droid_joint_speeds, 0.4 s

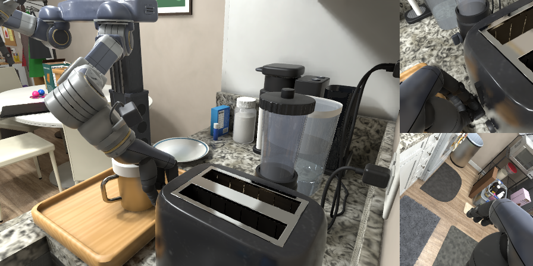R joints 4 114 -80 95 -102 99 -90, 423 65 302, 0 0 -100, 100 0 0, 96, tips 15 -12 123, 21 106 124, 4 106 125, -13 107 122, -28 104 102. L joints 38 75 48 24 98 89 -56, 398 732 96, 16 34 -93, 98 -14 12, 0, tips 15 -43 124, 24 -51 125, 6 -51 124, -10 -41 61, -21 -41 55. Torso joints 657. Camera 677 1014 400, -75 -55 -37, -60 80 2

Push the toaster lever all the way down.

[0.02, 0.00, 0.01, 0.02, 0.00, 0.00, 0.00, 0.00, 0.000, 0.000, 0.000, 0.000, 0.000, 0.000, 0.000, 0.000, 0.000, 0.000, 0.000, 0.000, 0.000, 0.000, 0.000, -0.10, 0.06, 0.00, 0.24, -0.03, 0.14, -0.19, 1.00, 0.002, -0.012, -0.005, -0.003, 0.005, -0.002, 0.000, 0.004, -0.001, 0.000, -0.002, -0.002, -0.001, 0.000, -0.004, 0.000]
